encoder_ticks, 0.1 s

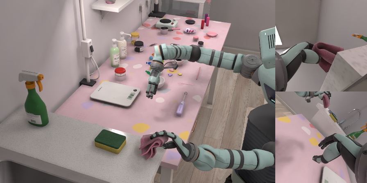R joints 104 72 -47 76 119 -77 9, 745 -243 97, 13 12 -98, 74 65 17, 36, tips 13 15 104, 18 64 105, 4 63 106. L joints 102 30 -22 36 44 23 -20, 940 162 201, 99 -15 -7, -6 6 -100, 10, tips 12 -58 89, 19 -72 106, 3 -89 105. Torso joints 16. Camera 1295 818 917, -34 -76 -56, -92 40 1
3230,2866,1515,2915,3405,1177,2147,36,13,15,104,18,64,105,4,63,106,3207,2386,1802,2458,2550,2315,1819,10,12,-58,89,19,-72,106,3,-89,105,16

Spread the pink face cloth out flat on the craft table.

3230,2866,1515,2915,3405,1177,2147,36,13,15,105,18,64,106,4,63,106,3213,2388,1780,2432,2537,2335,1836,0,16,-64,83,17,-63,105,3,-89,105,16
